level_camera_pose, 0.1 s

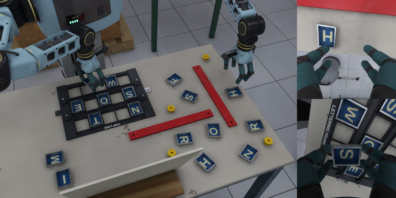R -218 833 759, 0 100 0, 68 0 -74, 55, tips 19 -35 131, 19 36 131, -19 36 131, -19 -36 131. L 344 837 807, 0 100 0, -40 0 92, 66, tips 19 41 131, 19 -41 131, -19 -41 131, -19 41 131. Base. Camera 900, 0 78 63, 100 0 0
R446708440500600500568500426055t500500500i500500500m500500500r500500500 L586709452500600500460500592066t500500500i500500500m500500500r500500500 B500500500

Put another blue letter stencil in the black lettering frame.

R446708440500600500568500426040t500503499i500496499m500497500r500504500 Lt500499500 B500501491
